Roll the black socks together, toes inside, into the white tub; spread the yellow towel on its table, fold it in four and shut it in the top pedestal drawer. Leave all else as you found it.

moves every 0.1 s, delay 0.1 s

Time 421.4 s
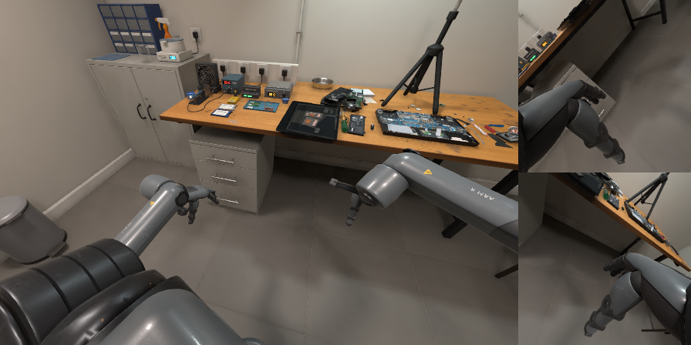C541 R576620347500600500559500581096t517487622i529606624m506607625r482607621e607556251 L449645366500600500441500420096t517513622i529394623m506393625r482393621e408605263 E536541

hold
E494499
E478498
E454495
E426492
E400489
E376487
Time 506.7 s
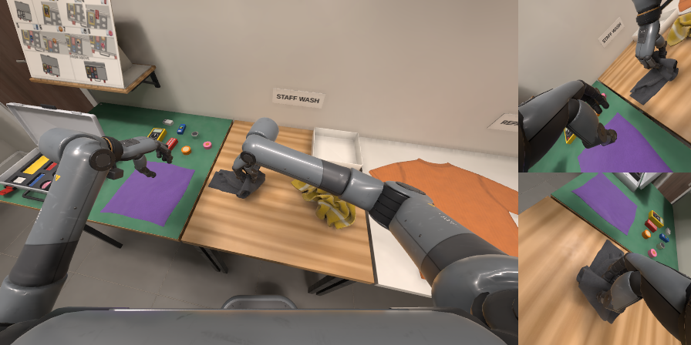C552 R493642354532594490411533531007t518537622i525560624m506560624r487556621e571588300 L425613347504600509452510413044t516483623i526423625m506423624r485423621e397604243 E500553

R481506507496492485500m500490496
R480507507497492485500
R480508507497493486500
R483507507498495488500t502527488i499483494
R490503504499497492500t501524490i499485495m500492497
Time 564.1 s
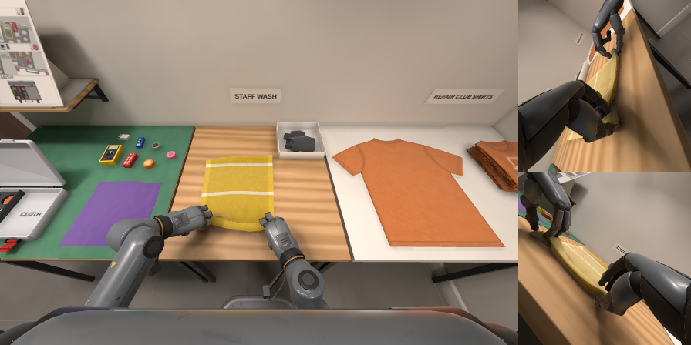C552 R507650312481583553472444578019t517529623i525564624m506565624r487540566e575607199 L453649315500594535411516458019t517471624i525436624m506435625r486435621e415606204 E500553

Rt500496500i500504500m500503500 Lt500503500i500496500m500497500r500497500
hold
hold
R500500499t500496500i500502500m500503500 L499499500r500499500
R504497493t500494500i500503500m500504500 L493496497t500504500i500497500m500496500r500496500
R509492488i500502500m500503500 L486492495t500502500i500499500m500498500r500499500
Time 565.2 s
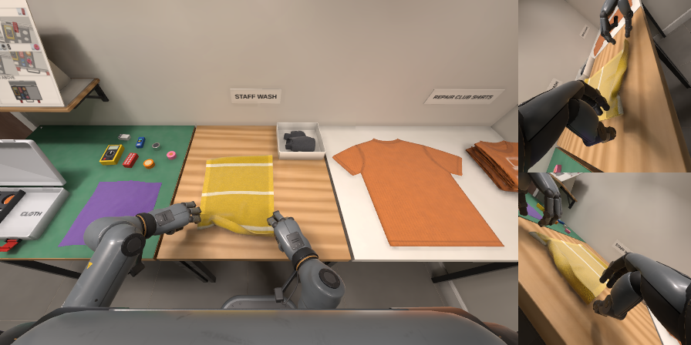C552 R515643309483587546469451581036t517520623i526572624m506572624r487540566e586603199 L444643315499595530416515449035t517479624i526428624m506427625r485428621e412603203 E500553

R516489514486497494500 L485488509492486498500e506510511
R515488513486497494500 L484488507492486497500
R516487513487497493500t500501500i500501500 L484488507492486497500m500501500
R516487514487497494500i500500501 L485488508491486497500
R516487515486497494500 L485488509491486498500
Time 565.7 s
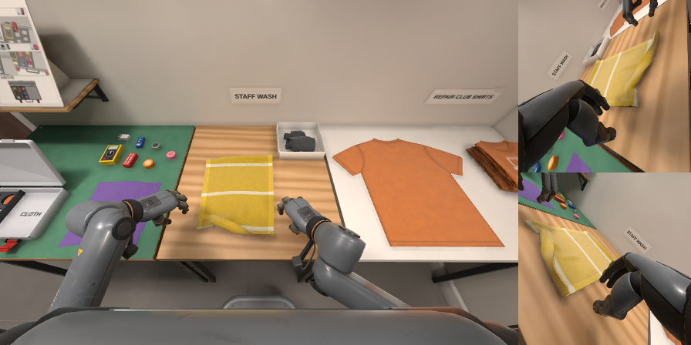C552 R524637315492597522458477588036t517520623i526573624m506572624r487540566e607599226 L435637318498599514433509427036t517479624i526427625m506427625r485427621e414608209 E500553

R516488514487497494500 L486489509492486498500
R514489512488497495500 L487490508493487498500
R508492507492498497500i500500499 L491493504496492499500
hold
hold
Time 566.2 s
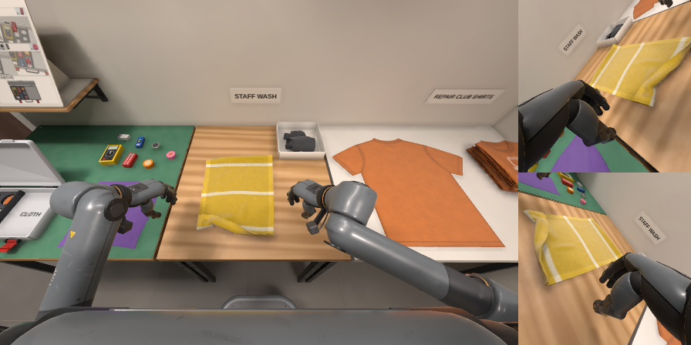C552 R531632321500600500452500588035t517521623i526572625m506572624r487540566e614592244 L428631322500600500452500412036t517479624i526427625m506427625r485427621e412610217 E500553

hold
hold
hold
R500501501
hold
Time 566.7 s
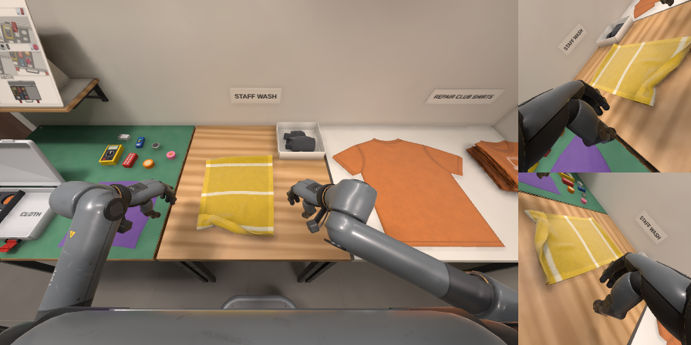C552 R531632321500600500452500588035t517521623i526573624m506572624r487540566e614592244 L428631322500600500452500412036t517479624i526427625m506427625r485427621e412610218 E500553

hold
hold
B493500501
B481500501
B474500500
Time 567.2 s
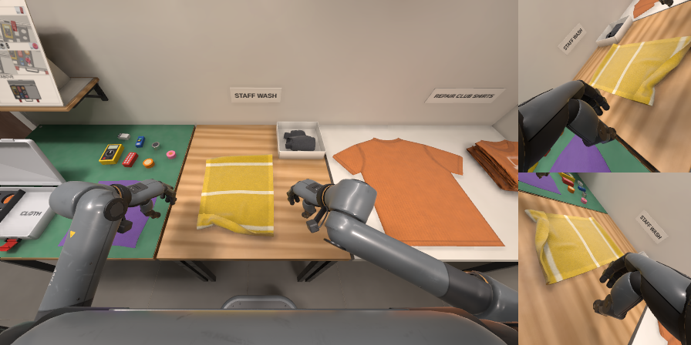C553 R532632320500600499452501588035t517521623i526573624m506572624r487540566e614592242 L428632321500600500452500412036t517479624i526427625m506427625r485427621e412610216 E500553

B479500500
hold
hold
hold
hold
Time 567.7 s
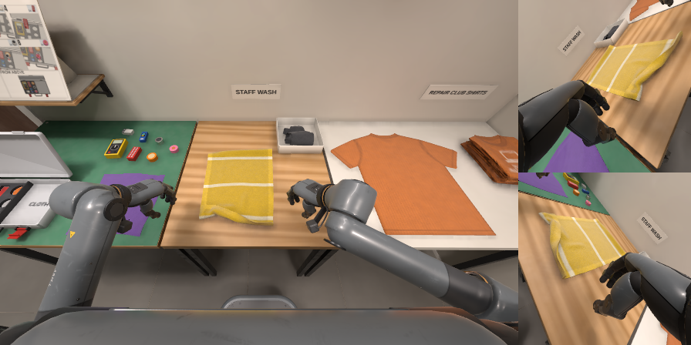C552 R532632321500600500452500588035t517521623i526573624m506572624r487540566e614592244 L428631322500600500452500412036t517479624i526427625m506428625r485427621e412610217 E500553

hold
R501498496
hold
R500501502
hold
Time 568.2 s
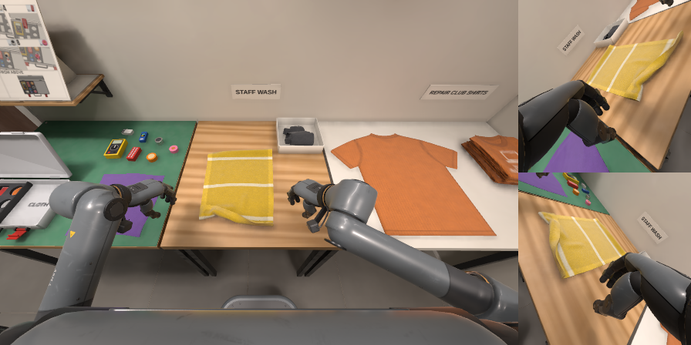C552 R532632321500600500452500588035t517521623i526573624m506572624r487540566e614592244 L428631322500600500452500412036t517479624i526427625m506428625r485427621e412610217 E500553

hold
R488502500495503498500t500498500i500502500m500502500 L513501506495497502500t500502500i500498500m500498500r500498500
R475504502490507496500t500496500i500503500m500504500 L526504514489493504500m500497500r500497500
R468506505487509495500t500496500i500504500 L532507520486492505500t500504500i500496500m500496500r500496500
R467507505486509495500 L534508521486491505500t500502500i500498500m500498500r500498500
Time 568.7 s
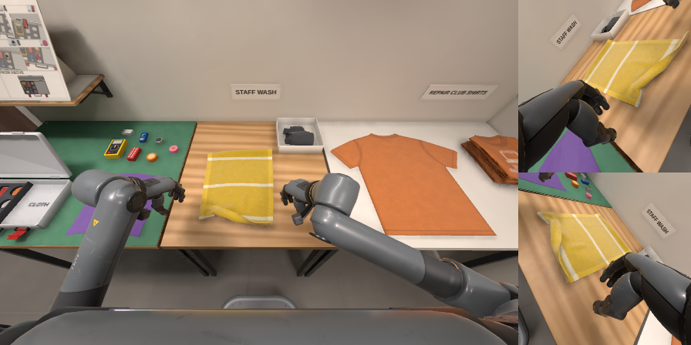C552 R525633322504599490459511590040t517519623i526575624m506575624r487540566e608597252 L435633326496599490458489410039t517481624i526426625m506425625r485425621e412612226 E500553

R466505503485509495500t500496500i500504500m500504500 L535506520486491505500t500504500i500496500m500496500r500496500
R467506501486509494500t500497500i500502500m500503500 L534506518487491505500t500502500i500498500m500498500r500498500
R471511500488507495500t500496500i500504500m500504500 L530511515488493505500t500504500i500496500m500496500r500496500
R477517500490506496500 L525518511490494504500
R487523498494504498500 L515524505494496502500
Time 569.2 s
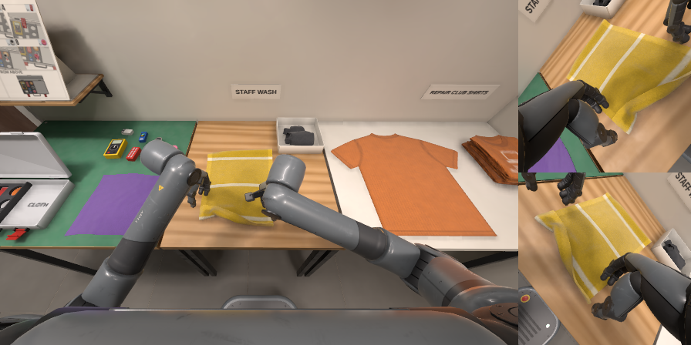C552 R508638321510593464475537589049t517514623i527580624m506580624r487540566e587606271 L453638334490593464474463411048t516485624i526421625m506421625r485421621e417615252 E500553

R495525496 L506525498r500499500
R500520491 L500519488
R502511488 L498512480
R503505486 L498505476
R503502486 L497501475
